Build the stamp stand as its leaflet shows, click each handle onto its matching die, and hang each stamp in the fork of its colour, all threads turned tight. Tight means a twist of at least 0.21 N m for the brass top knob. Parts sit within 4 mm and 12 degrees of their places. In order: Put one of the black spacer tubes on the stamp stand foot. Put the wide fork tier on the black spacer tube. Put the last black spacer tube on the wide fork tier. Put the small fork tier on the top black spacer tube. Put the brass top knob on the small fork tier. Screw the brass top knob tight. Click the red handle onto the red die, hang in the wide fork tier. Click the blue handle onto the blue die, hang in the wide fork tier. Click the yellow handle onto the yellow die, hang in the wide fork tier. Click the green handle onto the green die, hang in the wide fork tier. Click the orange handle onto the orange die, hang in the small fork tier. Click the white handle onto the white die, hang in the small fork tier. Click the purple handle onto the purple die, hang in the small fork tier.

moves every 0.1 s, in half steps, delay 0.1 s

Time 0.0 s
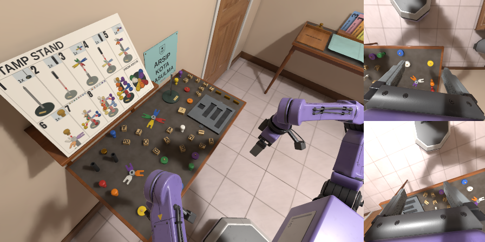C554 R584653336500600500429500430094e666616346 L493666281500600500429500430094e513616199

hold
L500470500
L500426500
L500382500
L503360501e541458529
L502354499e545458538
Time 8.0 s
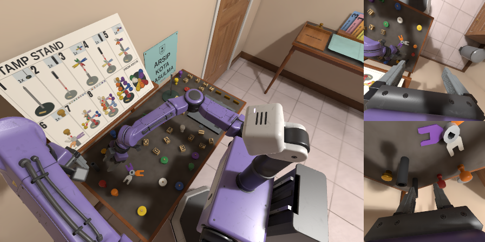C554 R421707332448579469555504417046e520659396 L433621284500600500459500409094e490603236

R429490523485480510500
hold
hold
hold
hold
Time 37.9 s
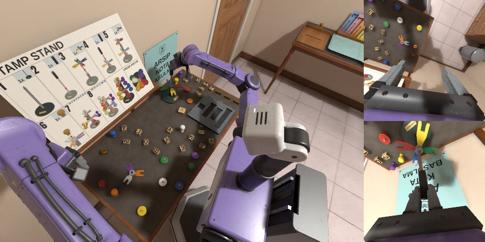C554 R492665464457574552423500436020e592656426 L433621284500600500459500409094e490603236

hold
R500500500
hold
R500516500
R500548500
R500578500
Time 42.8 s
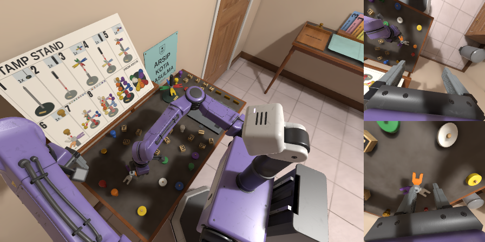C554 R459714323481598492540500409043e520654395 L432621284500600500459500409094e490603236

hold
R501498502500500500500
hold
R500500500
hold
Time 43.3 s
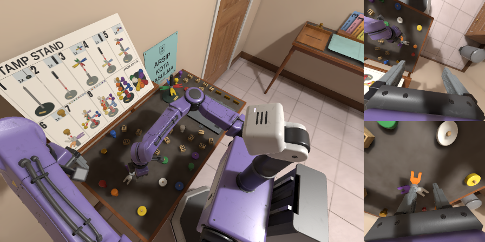C554 R458714322481598491542500409043e519654394 L433621284500600500459500409094e490603236

hold
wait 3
R477512517502500495500
R456524532504500489500
R447540538507500483500
R456548532509500478500e473530457
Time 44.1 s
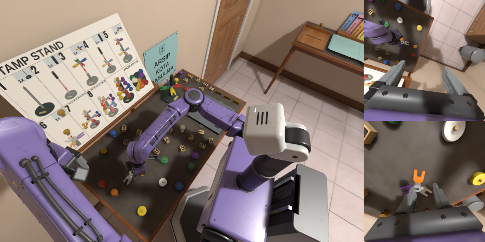C554 R454717325484599493542500409043e518655393 L433621284500600500459500409094e490603236

R474550519513500476500
R486544509511500477500
R496528502508500485500
R500514500505500491500
hold
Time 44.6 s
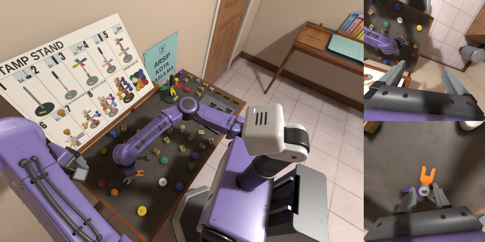C554 R449725328499600499542500409043e513660384 L433621284500600500459500409094e490603236

hold
hold
hold
R500500500500500500460
R500500500500500500460
R500500500500500500474
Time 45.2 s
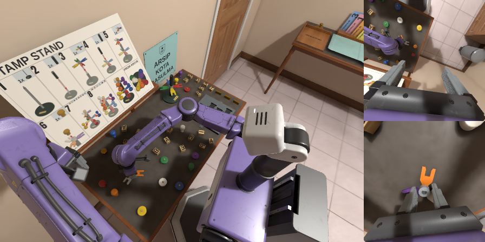C554 R450725328500600500542500409026e513660383 L433621284500600500459500409094e490603236

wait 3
R501480502492500520500
R504458503484502536500
R519440513481504544500e560480602
R543434526482508537500e570478604
R570436544489512523500e574472595
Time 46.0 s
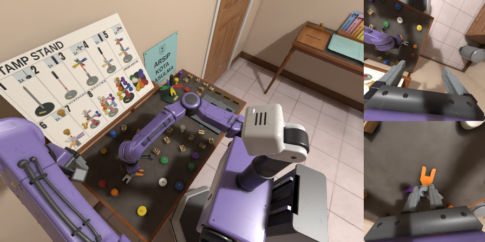C554 R450721329485599494541501409026e517657391 L432621284500600500459500409094e490603236

R588438560494516512500e582464589
R602442571499520503500e591460583
R606444578502520499500e600460579
R604446588502520499500e608466573
R597448596501518497500e613474566
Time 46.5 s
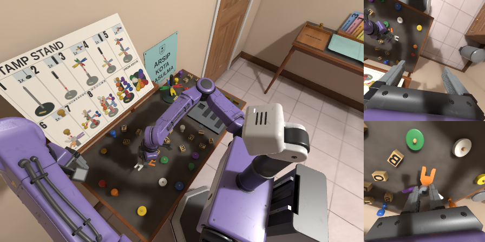C554 R467708340473596492531500405026e534651410 L433621284500600500459500409094e490603236

R586448605501518497500e620484560
R574448613502516495500e620494551
R562448621502514495500
R553448625502512495500
R542448630502510495500
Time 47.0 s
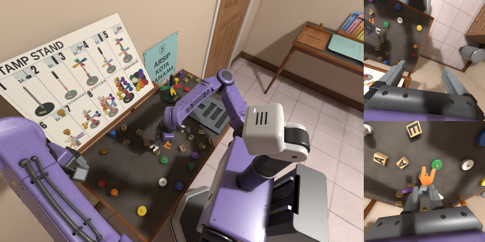C554 R484698361473596496519501402026e559648422 L433621284500600500459500409094e490603236

R534450632501508493500
R527450636503508492500e577516512
R523452635503506492500
R517452638503506492500
R514452640503508492500
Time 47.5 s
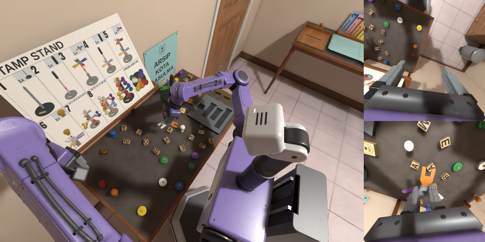C554 R491688388476597498513501401026e577650426 L433621284500600500459500409094e490603236

R510454642502508490500
R505454640502510490500
R498456640501510488500
R489458640501512488500e472488498
R480462640500514487500
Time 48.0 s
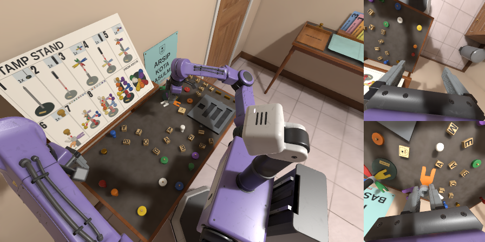C554 R492678415482598500507501400026e582650426 L433621284500600500459500409094e490603236

R471464638499516485500
R463468637499518483500
R458472635499520480500
R469476626500520482500
R484482610500520482500
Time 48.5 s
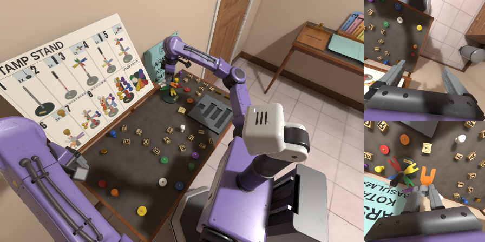C554 R487671443493600499496499400026e568644424 L433621284500600500459500409094e490603236

R496486575
hold
hold
hold
hold
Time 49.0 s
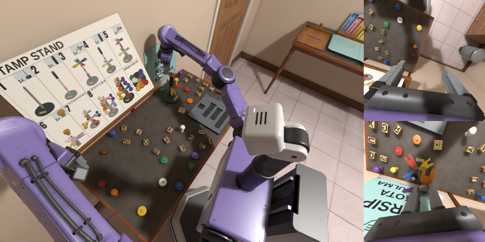C554 R485669458500600500488500401026e554641419 L433621284500600500459500409094e490603236

hold
R500500500
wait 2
R526504521e514512511
R549510537
R549526538
R534538526
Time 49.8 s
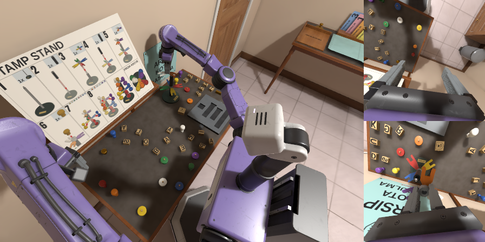C554 R488669460500600500488500401026e556642420 L432621284500600500459500409094e490603236

R513542509
R503536501
R499522498
R500510500
hold
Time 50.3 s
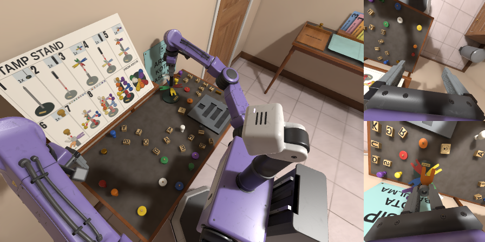C554 R492677463501600500488500401026e561646423 L433621284500600500459500409094e490603236

hold
hold
R500508500
R500516500
R500516500
hold
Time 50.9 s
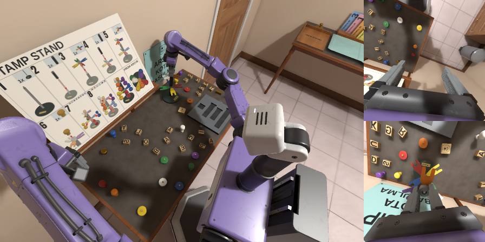C554 R492678463500600500488500401026e562646423 L433621284500600500459500409094e490603236

hold
hold
R500500500500500500518
hold
hold
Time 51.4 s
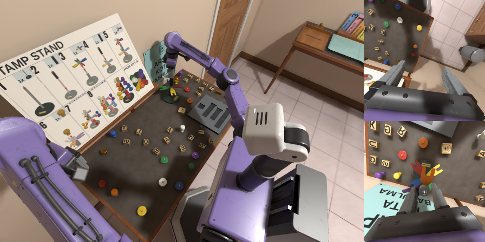C554 R492679463500600500488500401044e562647423 L433621284500600500459500409094e490603236

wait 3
R497464495499500503500
R492434484499496507503
R480432450495490518500e513482500
R468462415491486527500e541506511
R459508391487484533500e559532521
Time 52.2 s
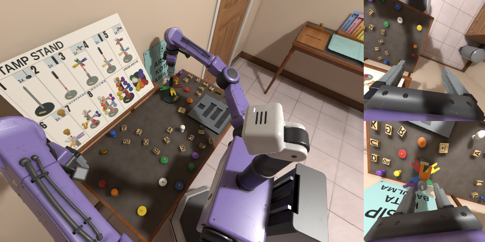C554 R491672461497600499489499401047e562644422 L433621284500600500459500409094e490603236

R456544386486484536500
R456568386486484536500
R456578386485484534500
R456582388487484533500
R456586388487484533500
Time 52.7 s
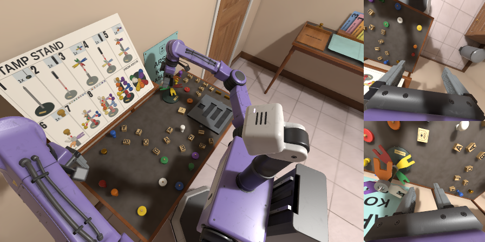C554 R482679439475596489502489401047e574651426 L433621284500600500459500409094e490603236

R455588393490484534500
R455590395490484534500
R451588397491482533500e511536504
R446586397494482529500e497538504
R437576395497484526500
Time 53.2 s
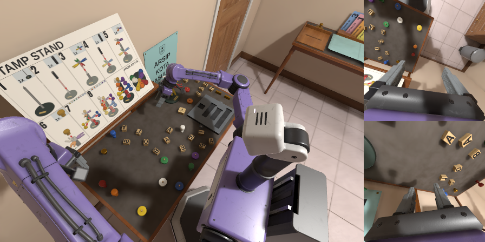C554 R473696418456587479516484402047e580659427 L433621284500600500459500409094e490603236

R428564395499486521500
R416550394501486517500
R410540395505488511500
R404530397508488507500
R402522401509490505500e382502472
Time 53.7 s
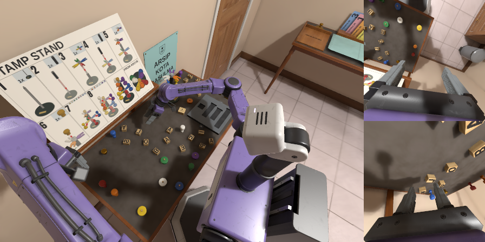C554 R458709397447581473528487405047e570663427 L433621284500600500459500409094e490603236

R398514402510492502500e377500461
R394508404511492499500e374500449
R393504405512492497500e372496437
R393504407512492497500e373492423
R393504407512492497500e379496414
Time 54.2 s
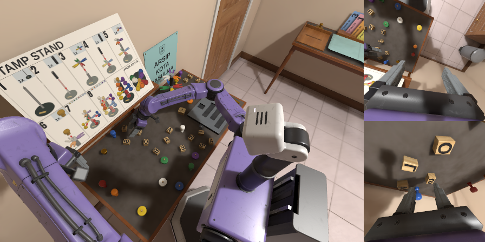C554 R438712378449582475534493406047e545663419 L433621284500600500459500409094e490603236

R396508408512492497500e385500402
R402512416509490500500e397506401
R414518426507490501500e415512405
R441518451e447514435
R469510473
